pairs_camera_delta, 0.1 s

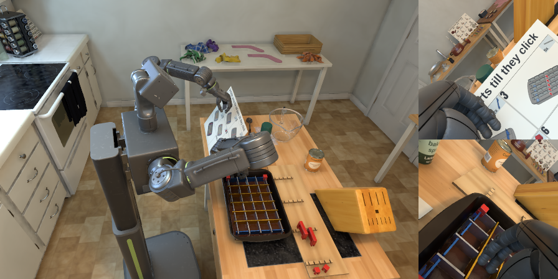R 126 166 1180, -10 76 64, 99 2 13, 24, tips 12 20 104, 20 57 105, 6 56 105, -8 35 49, -18 34 45. L 73 -145 1298, 4 78 63, -99 -4 11, 9, tips 13 -29 104, 20 -50 106, 5 -50 105, -8 -33 55, -18 -33 50. Base. Camera 1894, 3 -77 -64

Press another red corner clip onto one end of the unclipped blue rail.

R: position x=+44 y=+35 z=-40 rotation rx=+0.1 ry=-3.8 rz=-3.2 grip=-1 thumb thumb_x=+0 thumb_y=+1 thumb_z=+0 index index_x=+0 index_y=+0 index_z=+0 middle middle_x=+0 middle_y=+0 middle_z=+0 ring ring_x=+0 ring_y=-1 ring_z=+4 little little_x=+0 little_y=-1 little_z=+3 | L: position x=+1 y=+0 z=+0 rotation rx=+0.1 ry=-0.1 rz=+0.1 grip=+1 thumb thumb_x=+0 thumb_y=+1 thumb_z=+0 middle middle_x=+0 middle_y=+0 middle_z=+0 ring ring_x=+0 ring_y=+0 ring_z=+0 little little_x=+0 little_y=+0 little_z=-1 | base forward=+0 left=+0 turn_left=+0.0
